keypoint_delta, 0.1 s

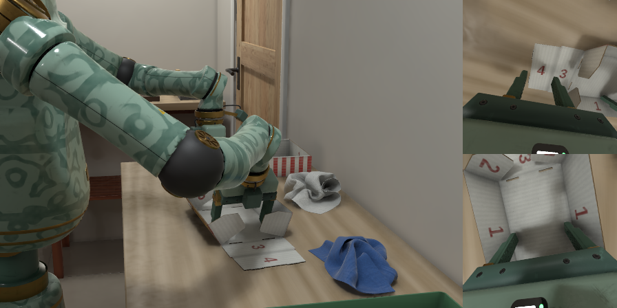R 19 427 1108, -13 91 40, 95 0 32, 94. L -46 387 1315, 2 100 -5, 28 -5 -96, 50. Base. Camera 443, 0 25 97, 100 -1 0

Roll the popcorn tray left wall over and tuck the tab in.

R500507501495500498504500501 L501530502501501501498501500 B500500500
